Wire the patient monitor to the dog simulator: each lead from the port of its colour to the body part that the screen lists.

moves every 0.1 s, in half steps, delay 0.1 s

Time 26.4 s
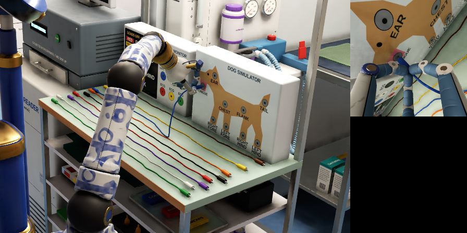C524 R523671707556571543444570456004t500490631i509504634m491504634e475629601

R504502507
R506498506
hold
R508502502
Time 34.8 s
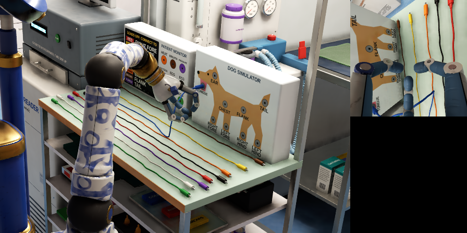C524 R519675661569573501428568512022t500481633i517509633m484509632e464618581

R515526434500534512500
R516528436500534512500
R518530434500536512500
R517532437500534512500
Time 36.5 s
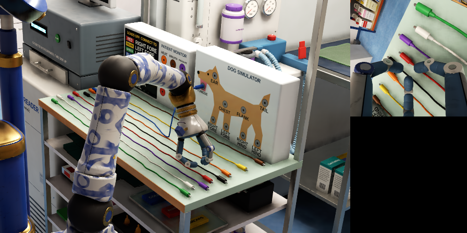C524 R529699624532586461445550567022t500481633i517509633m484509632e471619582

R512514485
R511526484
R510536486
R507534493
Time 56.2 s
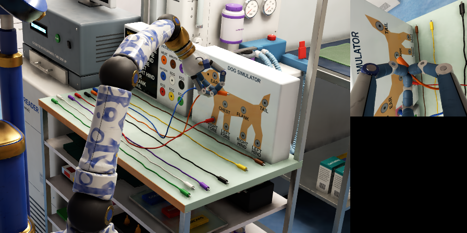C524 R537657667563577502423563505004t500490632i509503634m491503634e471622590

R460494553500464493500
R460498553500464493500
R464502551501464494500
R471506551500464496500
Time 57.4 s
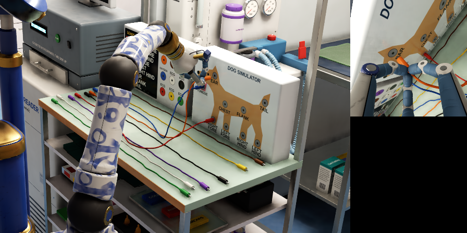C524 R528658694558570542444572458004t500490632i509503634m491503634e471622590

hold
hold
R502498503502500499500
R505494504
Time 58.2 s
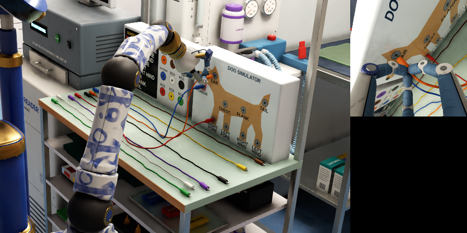C524 R530657696558569543445573459004t500490632i509503634m491503634e472623591

R508500505
R507500503
R506500501
R506500501
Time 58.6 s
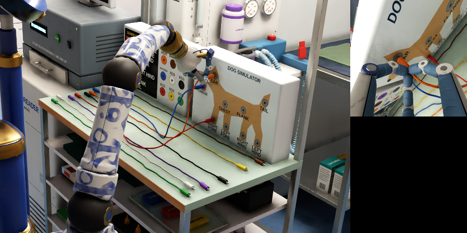C524 R531657697559568544445573459004t500490632i509504634m491504634e473623592

R505502504
R504504507
R504502507
R503498505
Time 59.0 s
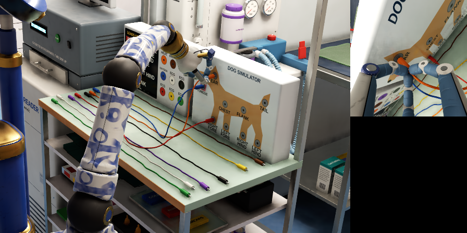C524 R531657697559568544445573459004t500490631i509504634m491505634e473624593

R505498504
R507500503
hold
R506502501
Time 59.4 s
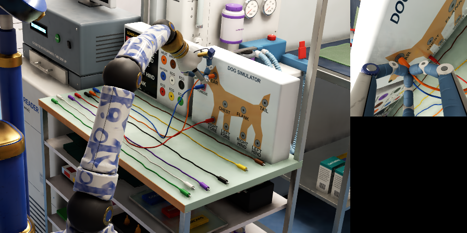C524 R532657697559568544445573459004t500490631i509505634m491505634e473624593

hold
hold
R507502503505500492500
R509500504509500487500m503499498
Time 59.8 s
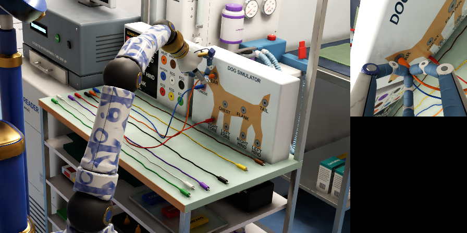C524 R532657697559568544445573459004t500491631i509505634m491505634e473624593

R509500504510500486500t500500501i499499499m502499499
R510500505510500486500i500499499m501499499
R511502507506498491500
R511502507i499498499
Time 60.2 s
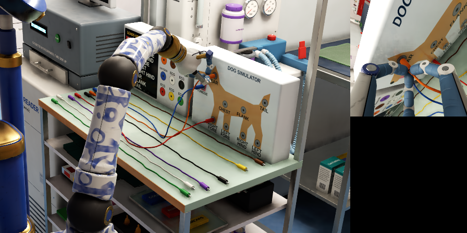C524 R533656698565559548453581465006t500490632i510506633m491507633e470622590

R510502505i498498499
Rm502497499
Ri497497499
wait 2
R506500501i497497499m503497499
R504500502i496496499m503496499
R500500500
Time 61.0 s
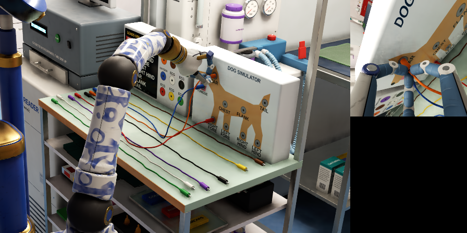C524 R533657698565558549454582465006t500490632i510506633m490506633e470622590

R499500498i496496498
hold
Rm504498498
Ri496498497
hold
Rt500497501i498499497m502499498
Rt500491500i503503496m496503497
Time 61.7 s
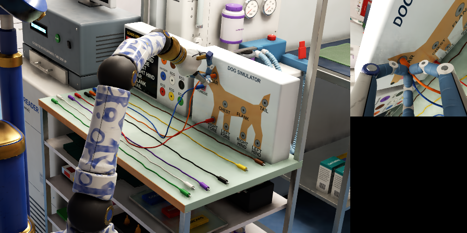C524 R533657698565558549454582465005t500490632i510504634m491504634e470622589

Rt500490500i505504496m494504497
Rt500494500i506505498m493505498
Rt500498500i505503501m495503501
Ri503502503
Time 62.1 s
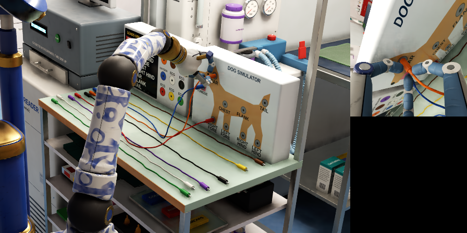C524 R533657698565558549454582465019t500481633i514508630m485508631e470622590

Rm499501502
hold
R499500498
R494496494
R489494490
R485494483501502502500
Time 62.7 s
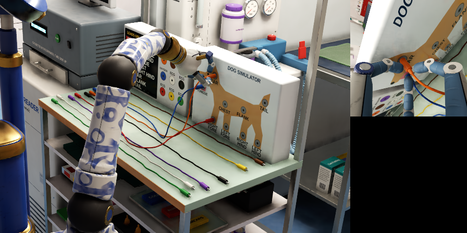C524 R533656698565558549454582465023t500481633i517510633m483510633e470622589

R483492477501504502500
R483494468500512504500
R485500460500522507500
R493508450499528510500
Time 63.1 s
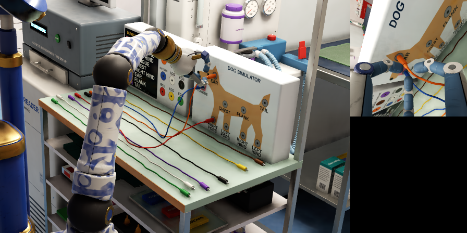C524 R530655694566558548452581467023t500481633i517510633m483510633e467620585

R500514443499534510500
R509522443500536512500
R516530443500536512500
R523532446500536512500
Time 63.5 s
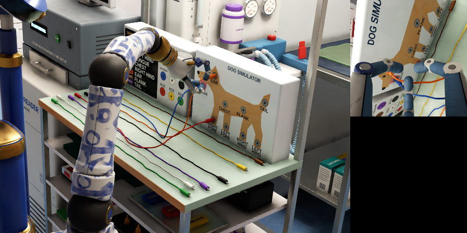C524 R529659680571564530439577482022t500481633i516510633m483510633e466618582

R524534447500536512500
R528538450499536513500
R530540453499538513500
R531540455500538512500
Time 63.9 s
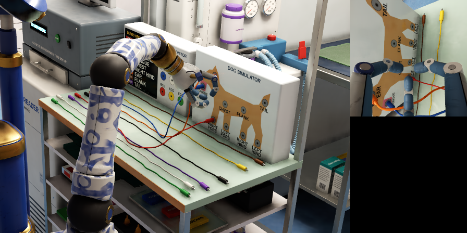C524 R534667668570570511429571500022t500481633i516510633m483510633e467619583

R532542457500536512500
R533542458500534512500
R534544460499536510500e514514526
R535546462500536512500e516518530
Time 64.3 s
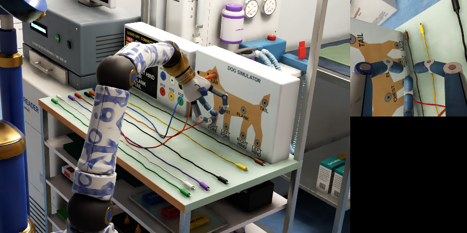C524 R541676658564576493426564521022t500481633i516510633m483510633e470621587

R533546465500534512500
R534546467500536512500
R534546472500536512500
R530544476500534512500
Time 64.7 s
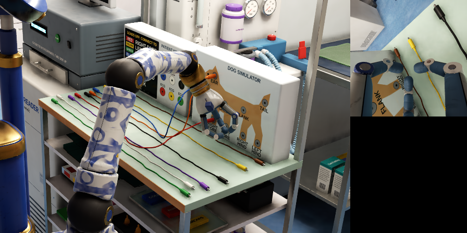C524 R548687649553582477429557542022t500481633i516510633m483510633e475625594

R524538482500534512500
R520532487501530509500
R516528492500524507500
R511520495500516504500
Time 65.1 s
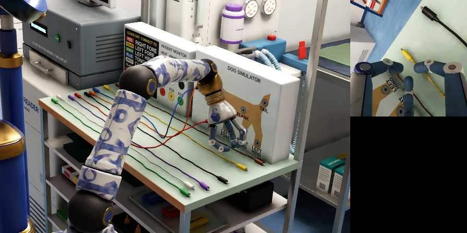C524 R554696645538586466438551559022t500481633i516510633m483510633e483632601

R508516497
R503508498
R502502499500500500500
R500500500
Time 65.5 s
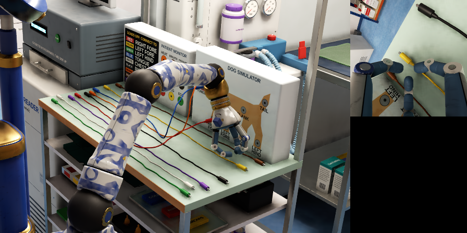C524 R555700644534587463441550563022t500481633i516510633m483510633e486635603

hold
R500500500
R506506494
R512512485
R514524484
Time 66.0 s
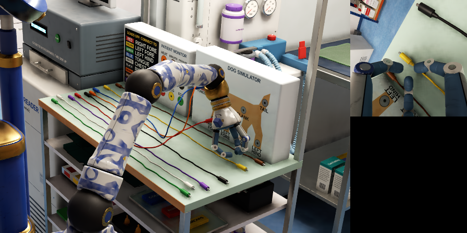C524 R556700644534587463441550563022t500481633i516510633m483510633e486635603

R509536487
R505534492
R502524496t500503500i497498500m503498500
R500512500t500505500i496497500m504497500
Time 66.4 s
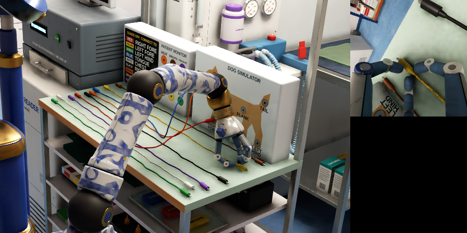C524 R558707641534587463441550563022t500481633i516510633m483510633e487635603

R498508501t500501500i496498500m504498500
R498508504i495498500m505498500
Rt500499500i495498500m505498500
Rt500504498i496498497m504498497
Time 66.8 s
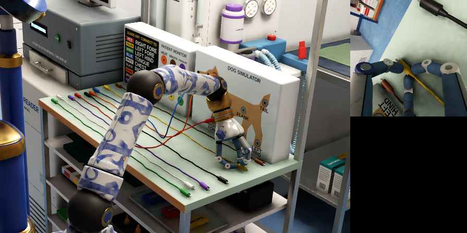C524 R558708641534586463441550563016t500481632i512507633m488507632e487635603

R497506502
R497504502
R498502501t500502500
R501498502t500501501m502500499
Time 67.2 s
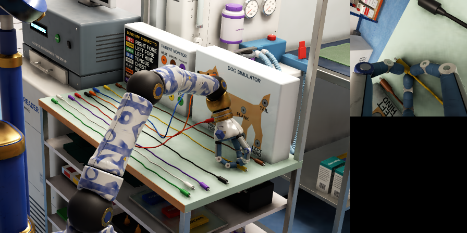C524 R558708641534586463441550563010t500483630i510506631m490505631e487635603

R500496500
R500492500t500501501i497499499m503499499
R500486500t500502501i497498499m504499499
R500480500t500503499i496498498m504498498
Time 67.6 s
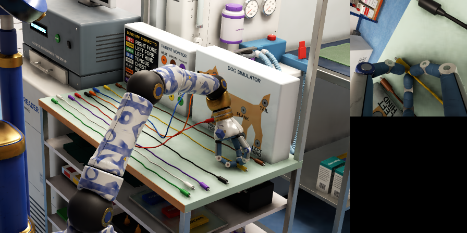C524 R558707641534587463441550563009t500484631i510505631m490505631e487635603

R500478500t500504498i495497497m505497497
R500478500t500504498i493497496m506497496
R500480500t500504499i493497496m507497496
R500488500t500504499i492496495m508497495
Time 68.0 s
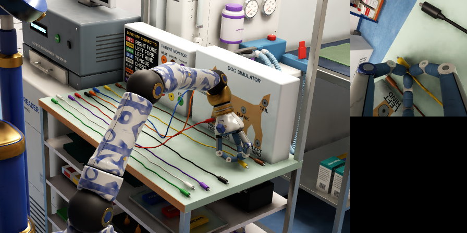C524 R558703642534587463441550563007t500487630i509504631m491504631e487634602

Rt500504499i491496494m509496494
Rt500503499i490496494m510496494
Rt500503499i489496493m511496493
Rt500504499i488495492m512496492
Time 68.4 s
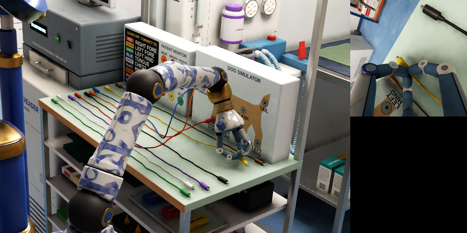C524 R558701642534587463441550563003t500491629i509503631m491503631e487634602

R500498500t500505498i487495491m513495491
R499492498i486495490m514495490
R499484498i486494490
R496476498t500503499i488496492m512496492
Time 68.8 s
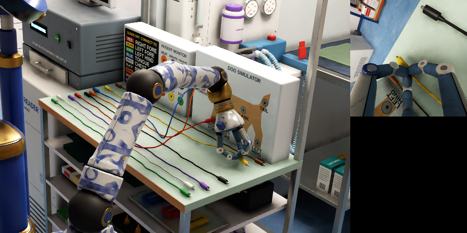C524 R558701642534587463441550563002t500492629i509503632m491502632e486634602

R493470497t500502500i490497494m510497494
R493462497500498500500t500501500i492498495m508498495
R491454496500496500500t500500501i493499496m507499496
R489446497499488498500t500499501i494499497m506499497
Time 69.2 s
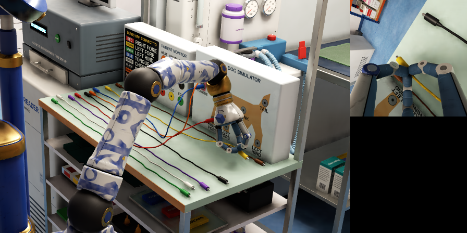C524 R556694641534587464441550563002t500492630i509503633m491503633e485632600

R486440500500478496500i495499498m505500498
R483436506499470494500t500499501i496500498m504500498
R480434510497466492500t500499501
R477438519499466491500t500499501m504500498
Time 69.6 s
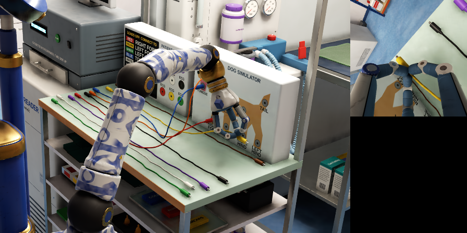C524 R553681641542585469433552553002t500491631i508503633m491503633e480627595

R473444529500464493500i497500498
R469456541500464493500t500499501
R467468549500464493500m503500498
R466484554500464493500
